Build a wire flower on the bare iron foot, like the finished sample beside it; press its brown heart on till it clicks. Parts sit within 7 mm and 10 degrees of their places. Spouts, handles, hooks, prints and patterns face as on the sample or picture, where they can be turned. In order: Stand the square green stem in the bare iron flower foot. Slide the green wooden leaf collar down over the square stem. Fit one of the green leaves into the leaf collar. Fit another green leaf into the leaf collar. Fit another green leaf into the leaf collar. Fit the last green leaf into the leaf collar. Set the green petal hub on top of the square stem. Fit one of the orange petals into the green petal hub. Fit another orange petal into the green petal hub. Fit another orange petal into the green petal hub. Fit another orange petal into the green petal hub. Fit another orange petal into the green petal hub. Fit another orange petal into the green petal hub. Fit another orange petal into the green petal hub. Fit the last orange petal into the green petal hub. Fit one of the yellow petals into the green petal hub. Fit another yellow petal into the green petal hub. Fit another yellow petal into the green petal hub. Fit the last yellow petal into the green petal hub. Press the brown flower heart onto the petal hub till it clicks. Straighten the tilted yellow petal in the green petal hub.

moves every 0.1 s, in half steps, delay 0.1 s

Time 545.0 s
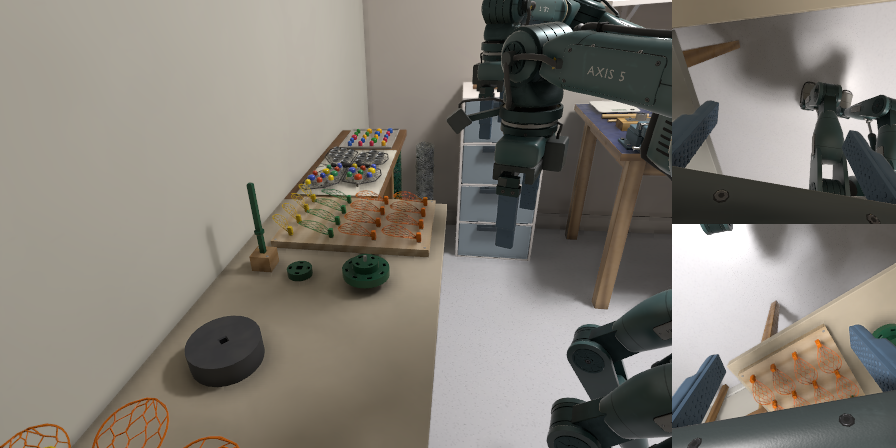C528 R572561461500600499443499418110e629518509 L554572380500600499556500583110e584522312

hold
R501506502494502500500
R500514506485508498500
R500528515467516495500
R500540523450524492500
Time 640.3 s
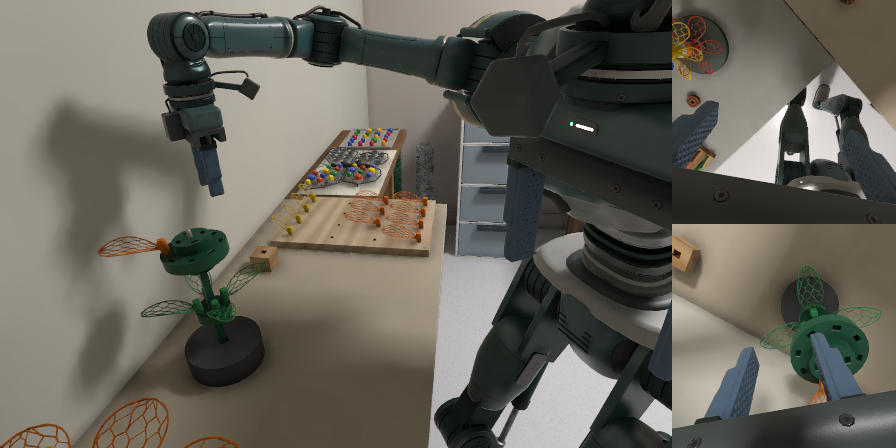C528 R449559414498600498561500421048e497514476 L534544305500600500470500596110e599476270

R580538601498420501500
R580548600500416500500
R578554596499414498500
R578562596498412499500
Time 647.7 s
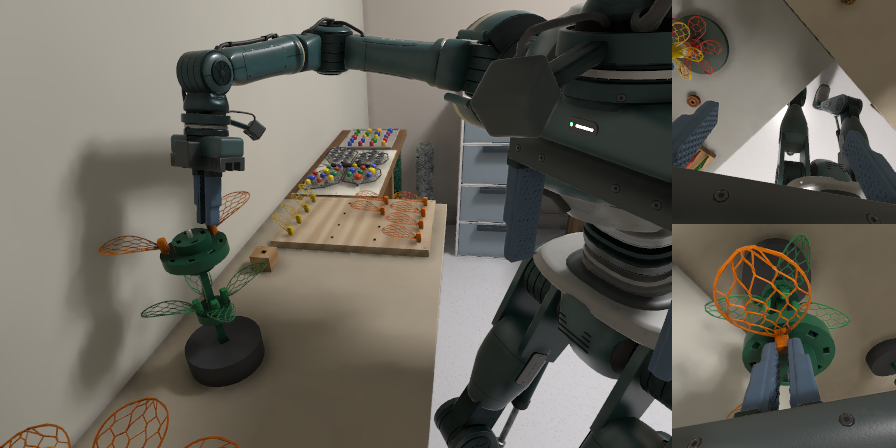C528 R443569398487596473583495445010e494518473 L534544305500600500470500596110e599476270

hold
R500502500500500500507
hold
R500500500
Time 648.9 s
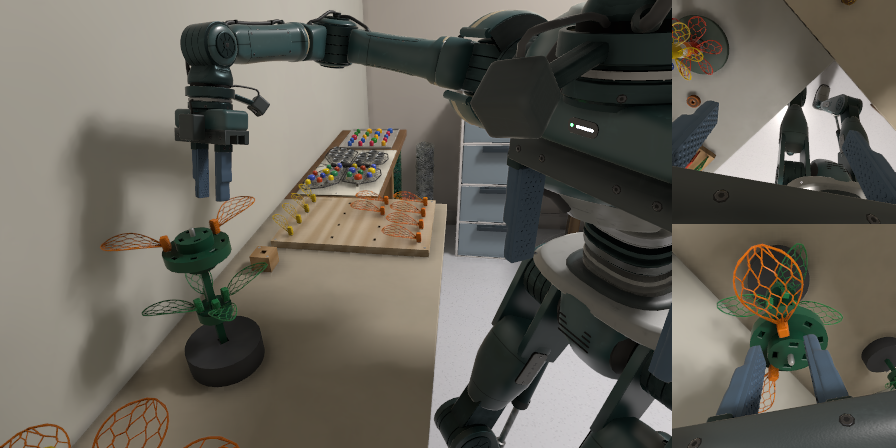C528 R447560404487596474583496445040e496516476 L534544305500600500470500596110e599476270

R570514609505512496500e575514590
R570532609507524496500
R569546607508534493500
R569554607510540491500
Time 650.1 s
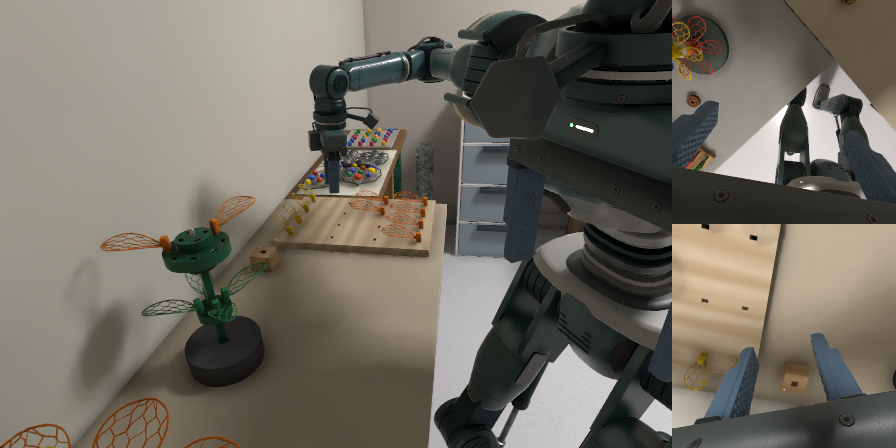C528 R491589469495600498513498401048e552534513 L534544305500600500470500596110e599477270

R575558599503546489500e603514495
R573556597502540491500e597510488
R573556599502530491500e589506484
R570552594500522494500e576500482
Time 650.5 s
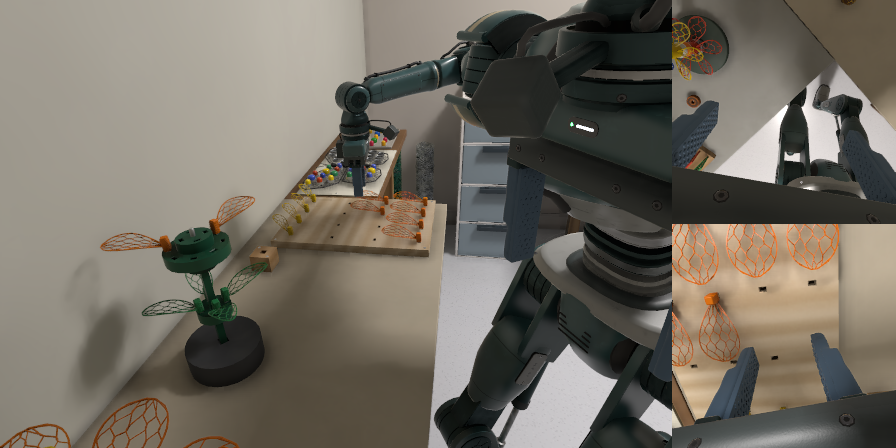C528 R509603493503600499479499402048e579538512 L534544305500600500470500596110e599476270

R562548584501512496500e561502482
R551542568
R528538540
R511534516
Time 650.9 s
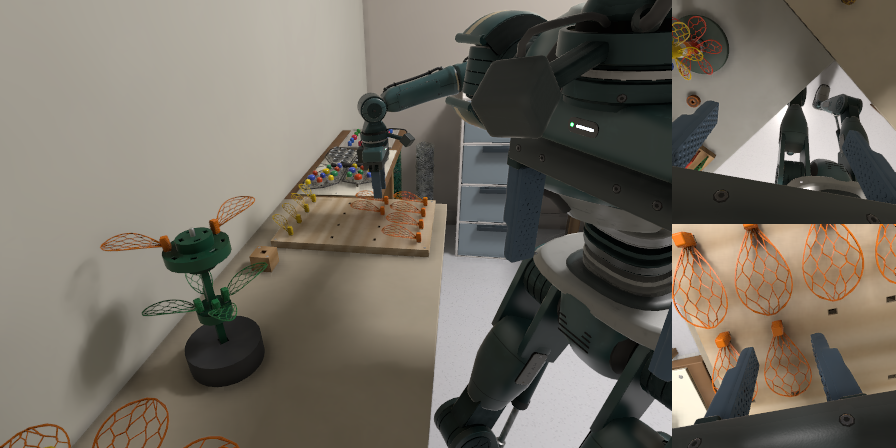C528 R519613507505600498474500404048e589538509 L534544305500600500470500596110e599477270

R501522502
R498508501499500498500
hold
hold
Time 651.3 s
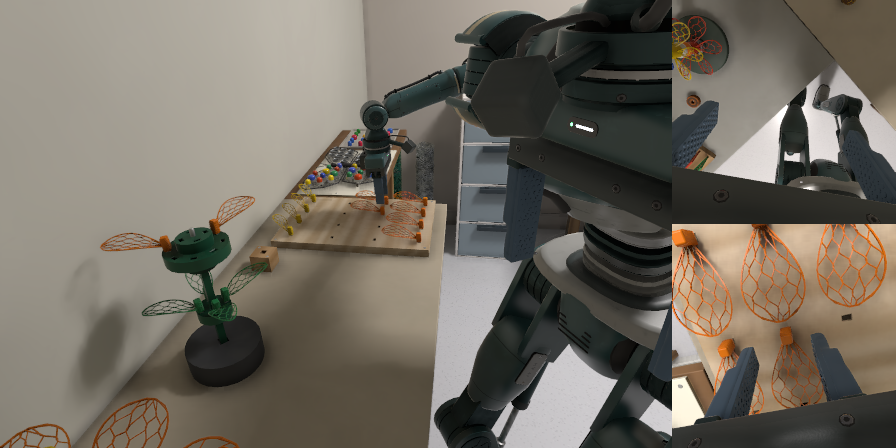C528 R519615507506600498474500403048e588538509 L534544305500600500470500596110e599477270

R501512498500500500472
R501526498498500501500e498514499
R501530498e496514499
R499526498498502501500
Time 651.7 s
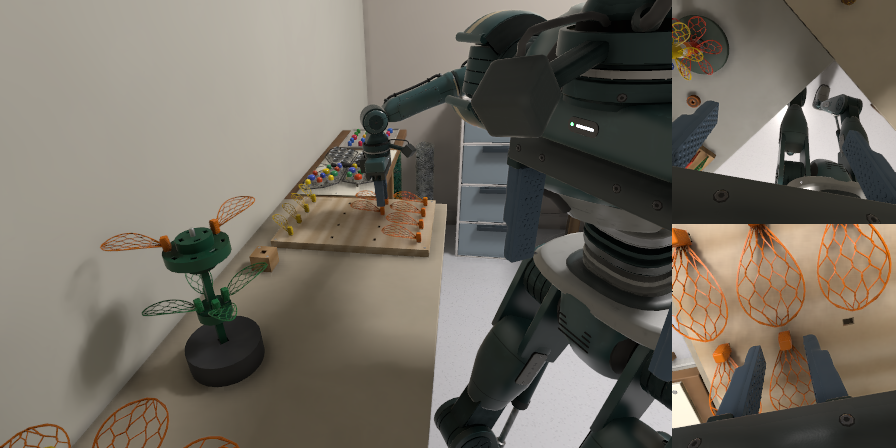C528 R520620507506600497474499404026e587540509 L534544305500600500470500596110e599476270

R499520498
R500518500500500500489
hold
R500504500
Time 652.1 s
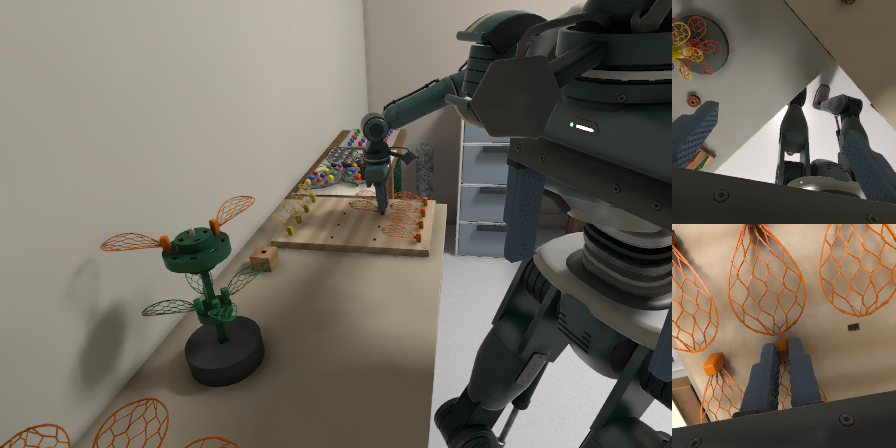C528 R520623507506600497473499404010e586540509 L534544305500600500470500596110e599476270

hold
R500500500498500501497
R500480500
R497456497500500500500
R484434480e502490501
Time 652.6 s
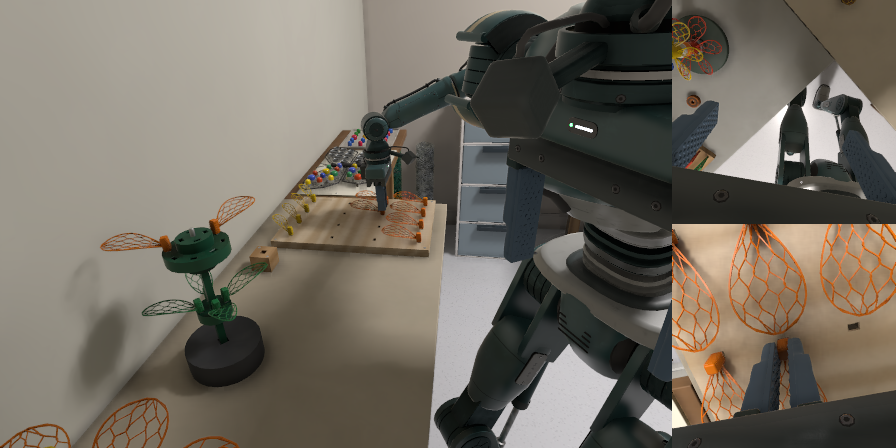C528 R520621507505600496473498404010e587540509 L534544305500600500470500596110e599476270

R467422460e487496506
R445422435501500502500
R432428418
R425436408
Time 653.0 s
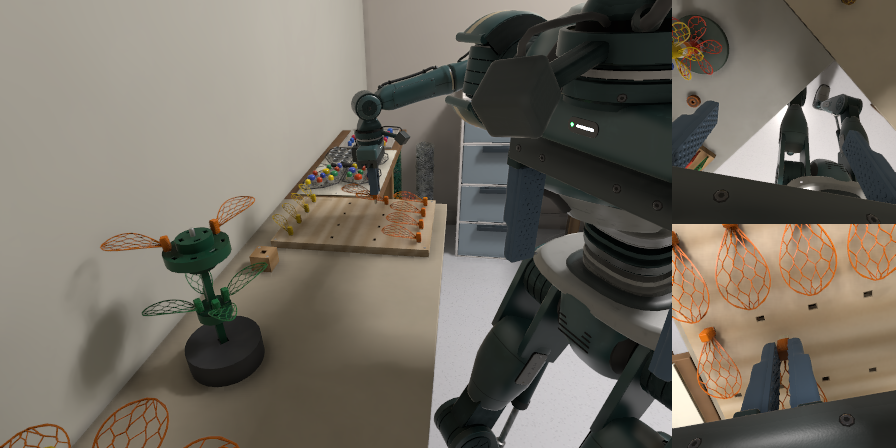C528 R513606499505600497473499404010e583538510 L534544305500600500470500596110e599477270

R422440406499502502500e398494516
R420442405499504502500e383492507
R420442405501508502500e377480501
R422442406501510502500e376474489
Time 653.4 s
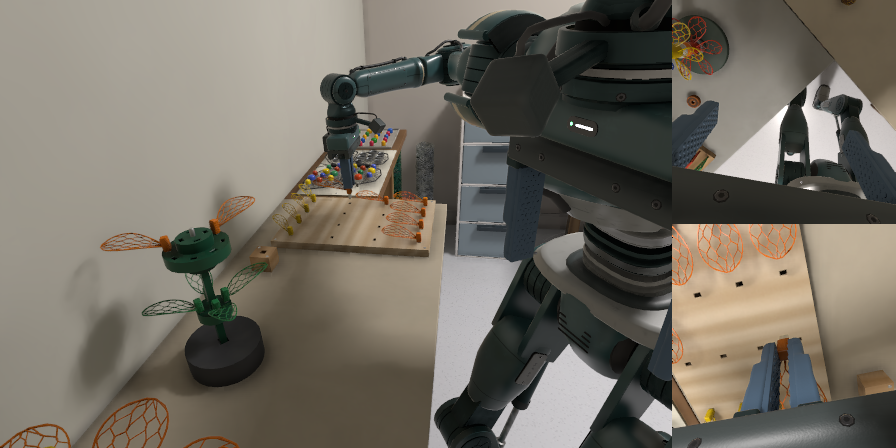C528 R497592479504600497472499404010e561536514 L534544305500600500470500596110e599476270

R422440404501512502500
R422438406501514502500
R422436406499514502500
R425434408499516504500
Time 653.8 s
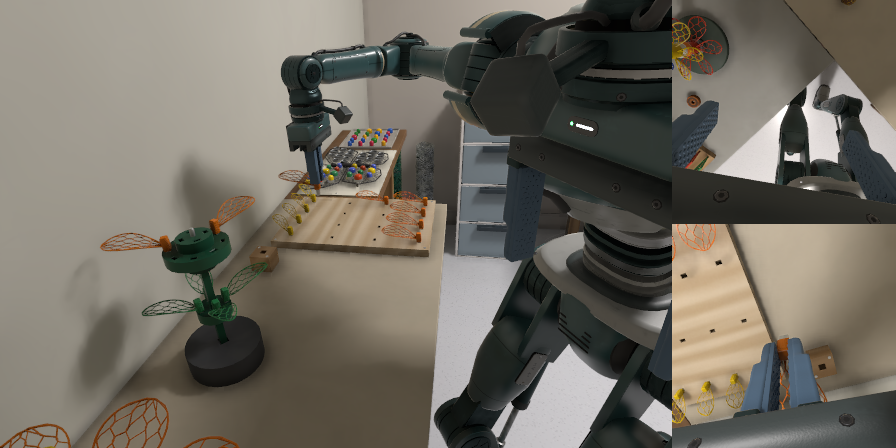C528 R480579460503600499464500407010e534529509 L534544305500600500470500596110e599477270

R425434410501516504500e400450436
R425432410501514502500
R425430410501514502500
R426436405501514502500
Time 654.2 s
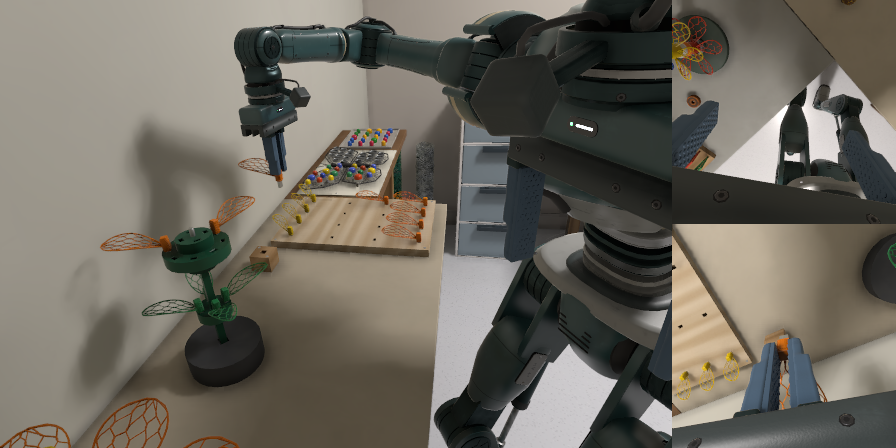C528 R462563438501600499453500412010e508517491 L534544305500600500470500596110e599476270

R425444403501512502500
R424464397501510502500
R421486394501508502500e440476382
R424512397e448490380
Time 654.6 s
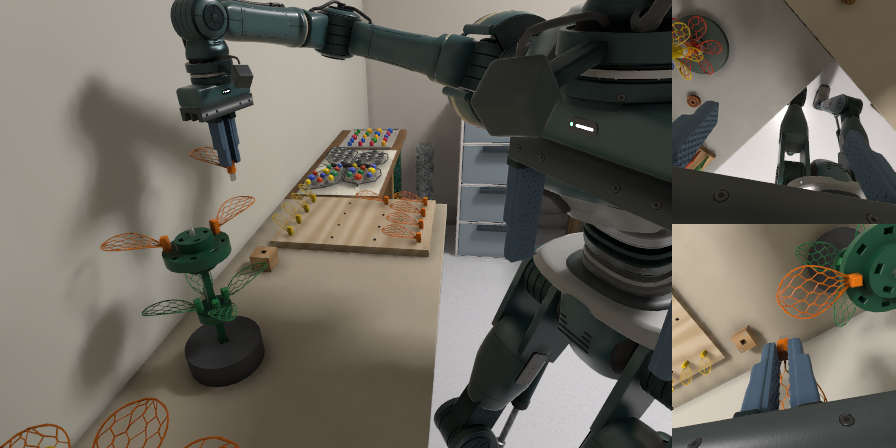C528 R448553420501600500446500416010e496511474 L534544305500600500470500596110e599476270

R428530405501500502500e457508381
R442542425e469518403
R460544449
R479544477
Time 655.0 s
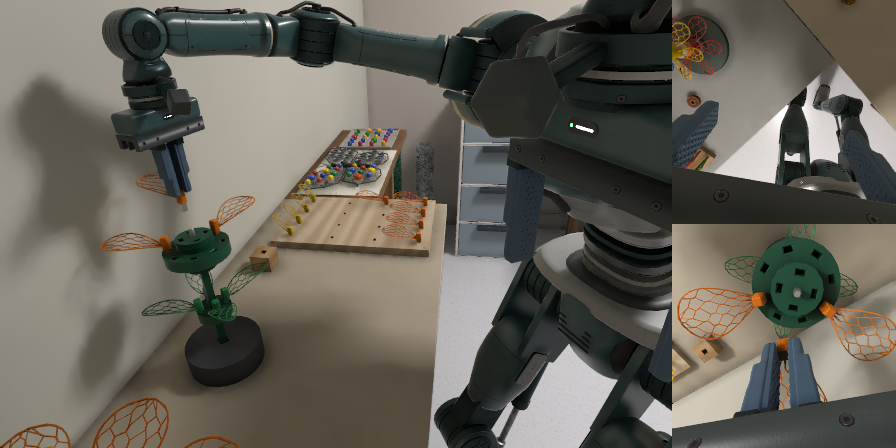C528 R432558398501600500444501417010e486513447 L534544305500600500470500596110e599476270

R492544494
R499528502
hold
hold
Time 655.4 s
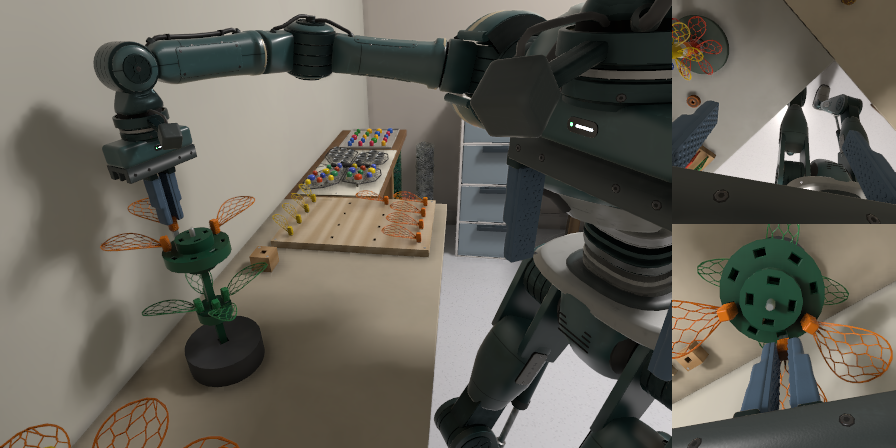C528 R430565397500600500444500417010e486516446 L534544305500600500470500596110e599476270

hold
R500500500498500499500
R501504502494500495500
R501508504494498493500
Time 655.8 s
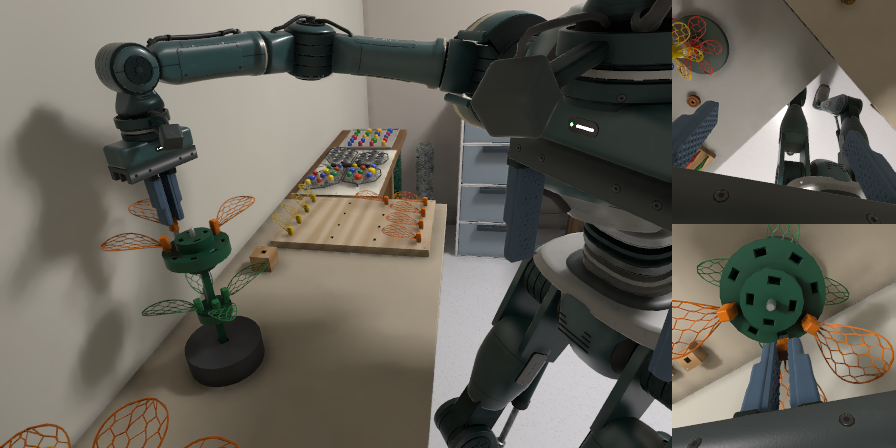C528 R430565397500600499444500417010e486516447 L534544305500600500470500596110e599476270

R501510504
R500510500
R500510500
R500510500
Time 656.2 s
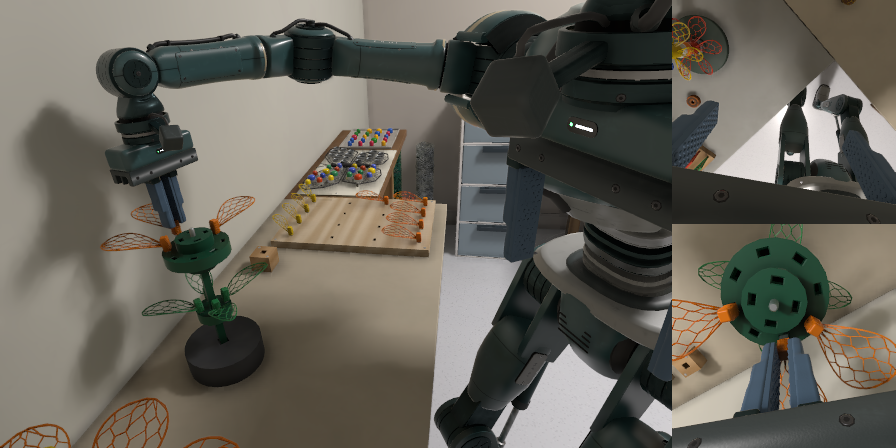C528 R431567397503600497445499417010e486517447 L534544305500600500470500596110e599476270

R500510500
R499510498
R500510500
R502508499
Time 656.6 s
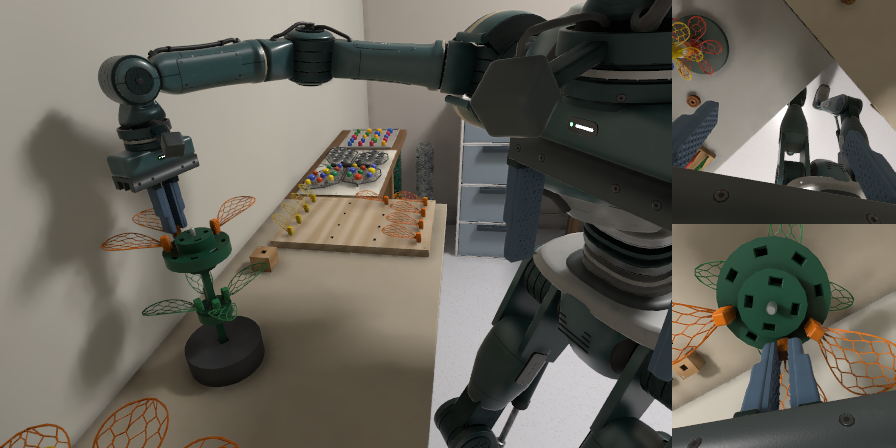C528 R430570397503600497445499417010e485518447 L534544305500600500470500596110e599476270

hold
R500504500
R500504500
hold
hold
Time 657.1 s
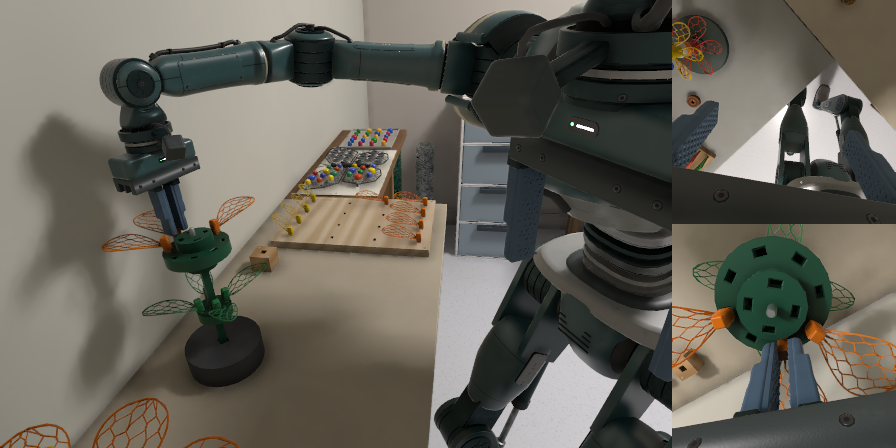C528 R431570397503600497445499417010e485519448 L534544305500600500470500596110e599476270

hold
R500504500500500500507
hold
hold
hold
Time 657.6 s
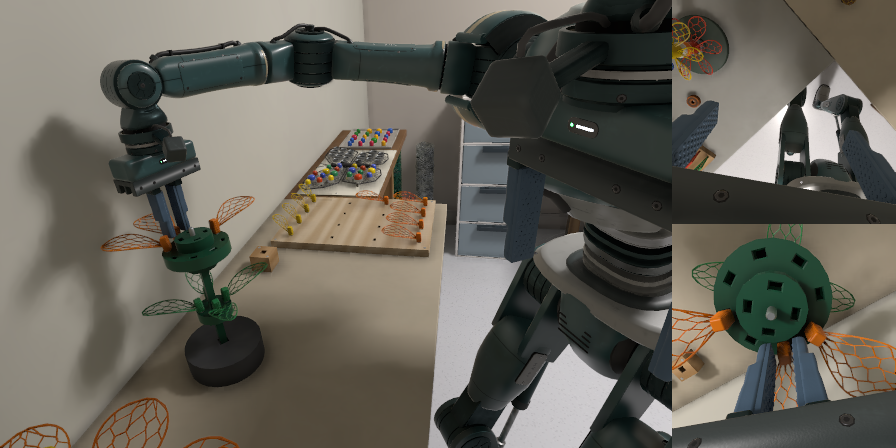C528 R431571397503600497445499417017e485519448 L534544305500600500470500596110e599476270

R500488500
R500468500
R507456508500500500531
R517456522e508476527
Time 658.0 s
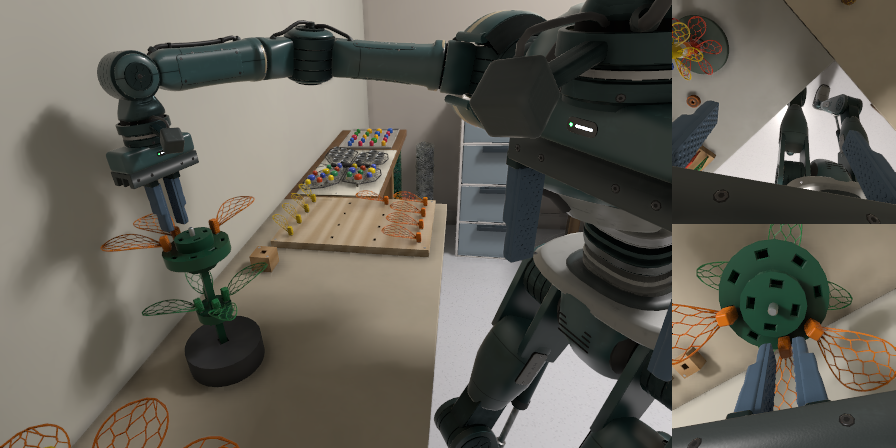C528 R431565398503600496445499417017e486517448 L534544305500600500470500596110e599476270

R534464551e516476562
R550472579499500498500e531482597
R567480599499500496500
R573492606498500494500
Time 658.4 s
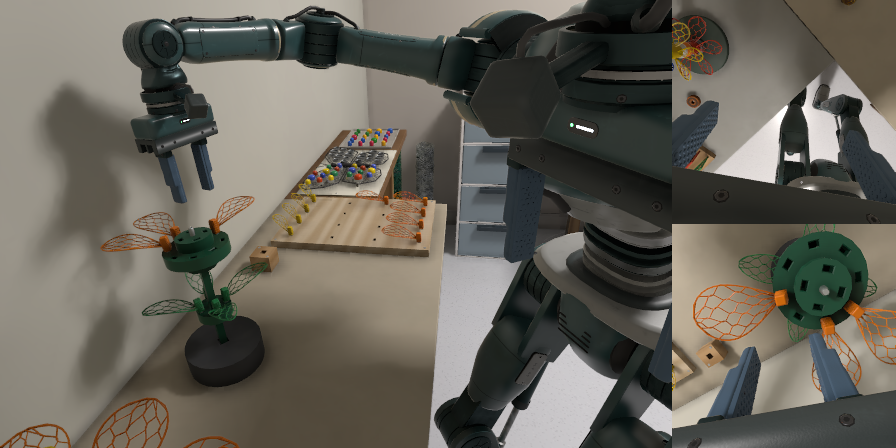C528 R441559412504600496445499417048e492513466 L534544305500600500470500596110e599476270

R575504607498498494500
R577516604496496493500
R577526604496494493500
R576534603497492490500
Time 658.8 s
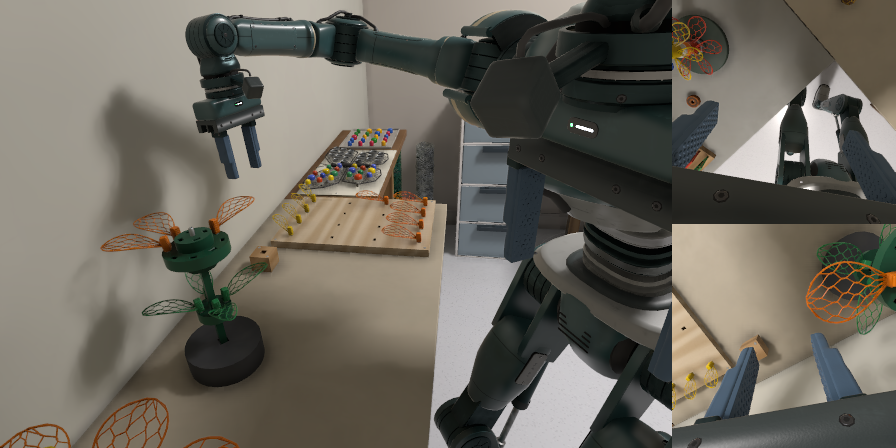C528 R456561432507600494446499416048e502517484 L534544305500600500470500596110e599476270

R574540601497490490500
R574546601497490490500
R573550599497490488500
R575552597497490488500
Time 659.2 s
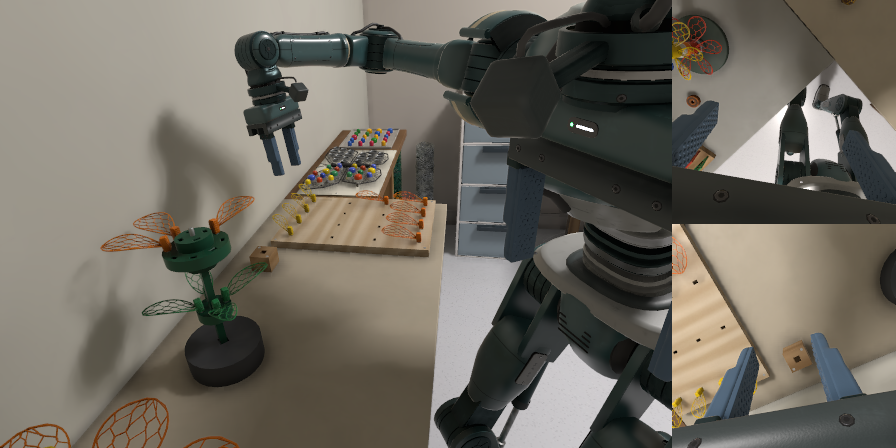C528 R473572456515599492453499412048e524526505 L534544305500600500470500596110e599476270

R574554595497488488500
R572556595497488488500
R572556595497488488500e590526523
R573558597497490490500e589526518
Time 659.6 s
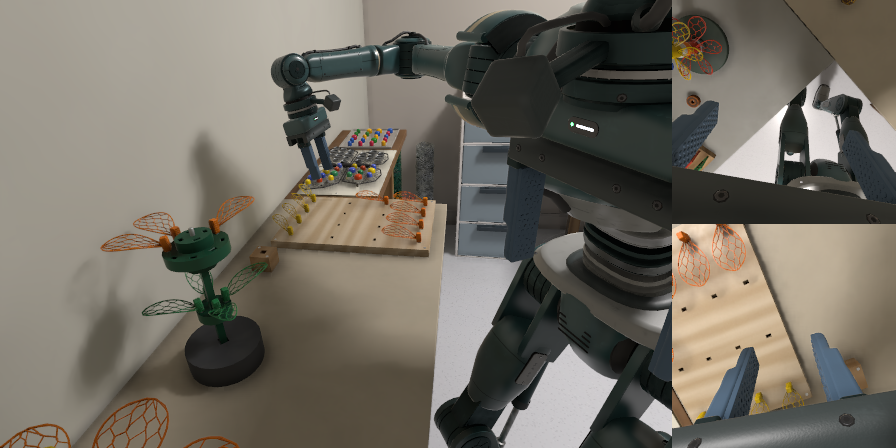C528 R489584476523597490461500408048e544532512 L534544305500600500470500596110e599477270

R572556595497490490500e585522512
R572556594497490490500e575510507
R572556595499490490500e568506503
R572554595499490490500e558506499
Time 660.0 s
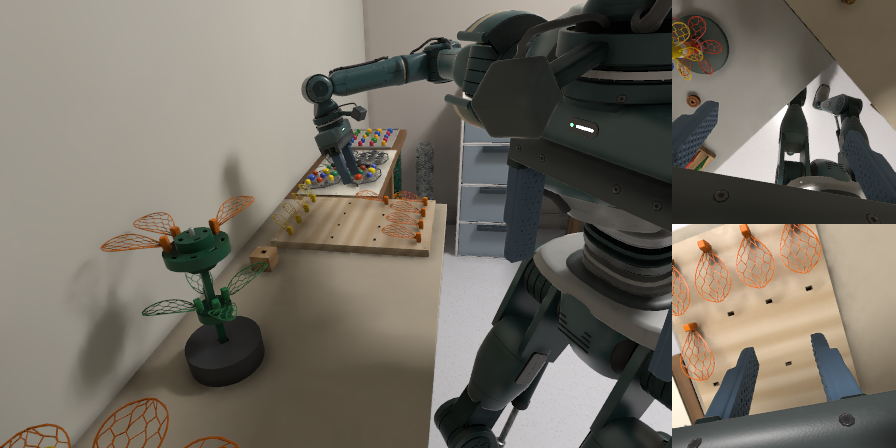C528 R502594493529595489467499406048e557535514 L534544305500600500470500596110e599477270

R572554595499490490500e551506497
R570552596498492492500
R566548589500494492500
R558542575500496494500
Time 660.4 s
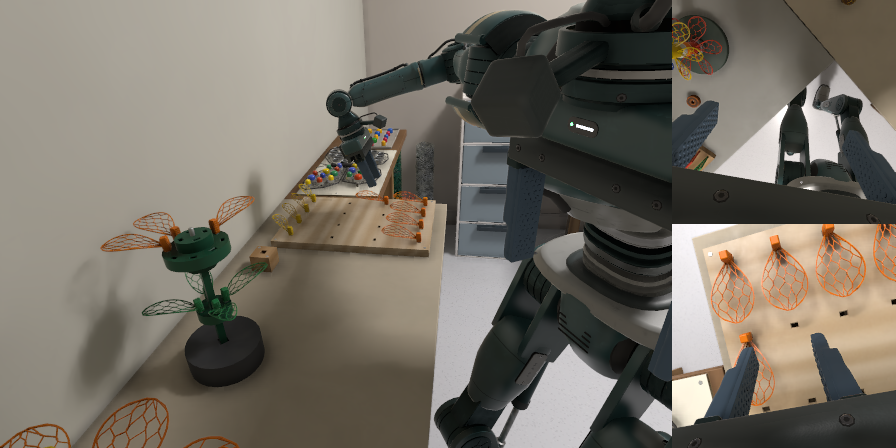C528 R519607516536592489473500404048e570535513 L534544305500600500470500596110e599476270

R538538551
R518536524e502508499
R504528507
R498514501
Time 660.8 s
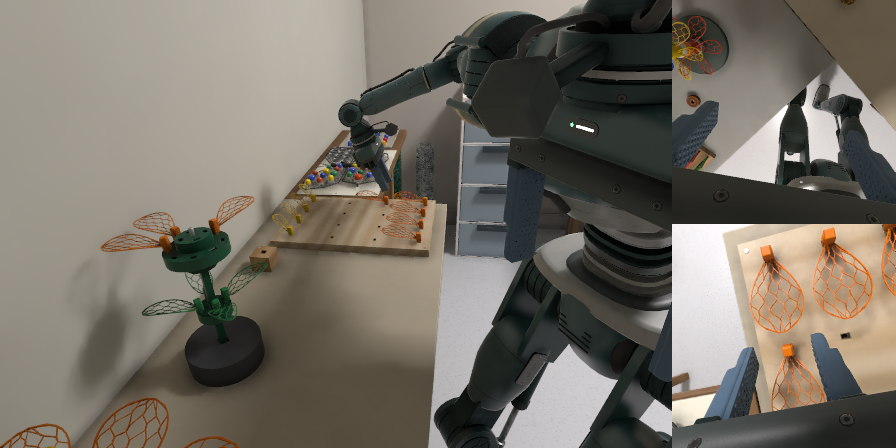C528 R525615522538592490474500404048e571536513 L534544305500600500470500596110e599477270

hold
R499500498500500500500
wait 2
R500512500498500501472
R500522500
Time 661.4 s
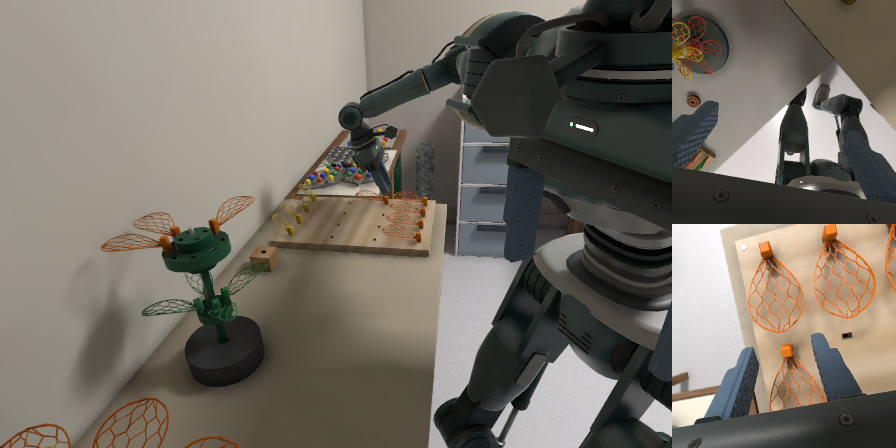C528 R525615522538592490474500404048e571536513 L534544305500600500470500596110e599477270

R498526501498500501500
R498522501498500501500
R500520500
R501516502500500500489
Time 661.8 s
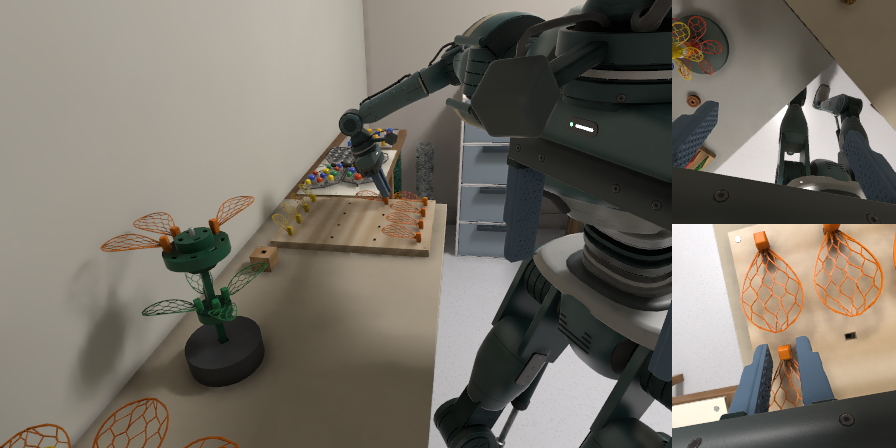C528 R524620522537592488473498404020e569536514 L534544305500600500470500596110e599477270

R500510500
hold
hold
R500500500500500500497
R500482500
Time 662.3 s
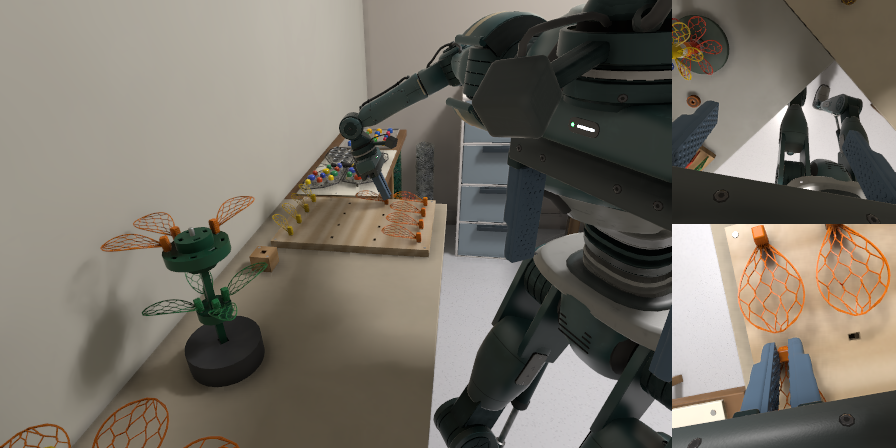C528 R525622523538592488473499404010e568536514 L534544305500600500470500596110e599477270

R496460495
R482452474e512498499
R464454450
R444450423500502500500
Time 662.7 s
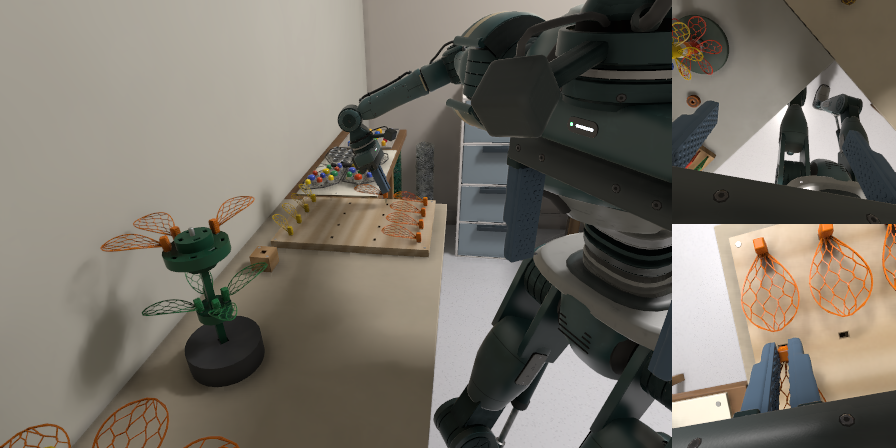C528 R522614519537592488473499404010e569536513 L534544305500600500470500596110e599477270

R432446405500508500500
R427440394499522502500
R427438394499538502500e452504500
R427436394501550502500e449504498
